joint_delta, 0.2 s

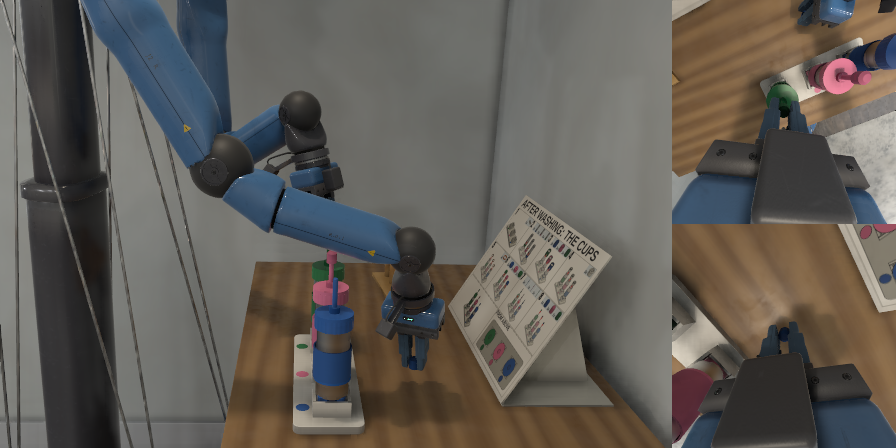R joints -6 24 51 18 -70 -77, 570 -103 53, 6 29 -95, 98 -21 0, 16. L joints -39 -1 119 -6 -101 17, 399 -13 238, 28 -10 -95, -35 -94 -1, 16. Torso joints 817. Base. Camera 607 -1188 586, -16 95 -27, 98 17 3

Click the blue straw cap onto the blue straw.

R500502495500502499492 L501499490501510500492 B500500500
